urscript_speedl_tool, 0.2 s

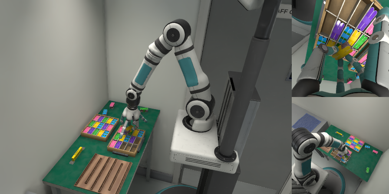R -58 836 1054, -8 99 7, -74 -11 67, 28, tips 0 -21 147, 111 -35 131, 13 18 147, -13 18 147, -106 -34 135. Base. Camera 917, 2 51 86, 100 -4 0

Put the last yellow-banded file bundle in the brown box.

speedl(in_tool([0.141, -0.123, -0.011, -0.01, 0.04, -0.73]), a=5)
rq_move(216)
set_thumb([0.000, 0.000, 0.000])
set_index([0.000, 0.000, 0.000])
set_middle([0.000, 0.000, 0.000])
set_ring([0.000, 0.000, 0.000])
set_little([0.000, 0.000, 0.000])
set_base([0.000, 0.000, 0.00])
